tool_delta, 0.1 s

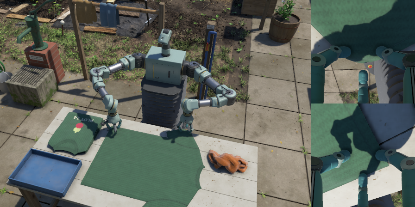R -281 1505 1360, 0 100 0, -25 0 97, 50, tips 0 -33 146, 28 16 147, -29 16 147. L 221 1504 1358, 1 100 0, -98 0 -20, 50, tips 0 33 147, 28 -17 147, -29 -16 146. Base. Camera 1523, 0 68 73, 100 -1 0

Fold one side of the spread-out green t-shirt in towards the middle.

R500500504500500500499t500500499i500500500m501500500 L500500503500500500501t500500500i500500500m500500500 B500500500
